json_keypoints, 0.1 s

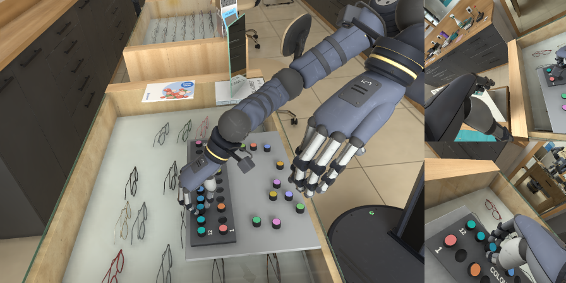R 718 -147 841, 2 0 -100, 99 -12 2, 15, tips 15 30 125, 24 60 125, 7 60 126, -10 41 61, -21 40 55. L 601 112 1116, 0 0 -100, -100 0 0, 96, tips 15 12 123, 21 -106 124, 4 -106 125, -13 -107 122, -28 -104 102. Base. Camera 886 356 1435, -32 -73 -61, -88 46 -9
{"right": {"points": [716.2, -146.6, 961.1, 701.0, -144.4, 840.8, 735.6, -148.7, 841.4], "thumb": [15.2, 30.4, 124.6], "index": [24.0, 60.5, 125.3], "middle": [6.7, 59.9, 125.7], "ring": [-10.0, 40.9, 61.4], "little": [-21.1, 40.0, 55.4]}, "left": {"points": [600.8, 112.4, 1235.6, 542.6, 112.3, 1115.6, 658.6, 112.4, 1115.5], "thumb": [15.1, 12.0, 123.1], "index": [21.1, -105.7, 124.2], "middle": [4.0, -106.2, 125.3], "ring": [-12.5, -106.9, 121.5], "little": [-28.1, -104.4, 102.2]}, "base": [0.0, 0.0, 0.000]}

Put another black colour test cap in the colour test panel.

{"right": {"points": [716.3, -146.6, 957.9, 702.7, -144.6, 837.6, 734.2, -148.5, 838.2], "thumb": [15.2, 31.4, 124.6], "index": [24.0, 59.5, 125.3], "middle": [6.6, 58.9, 125.7], "ring": [-10.2, 41.1, 61.4], "little": [-20.1, 40.0, 55.4]}, "left": {"points": [600.5, 112.3, 1235.7, 542.3, 112.2, 1115.8, 658.3, 112.3, 1115.6]}, "base": [0.1, 0.0, 0.000]}
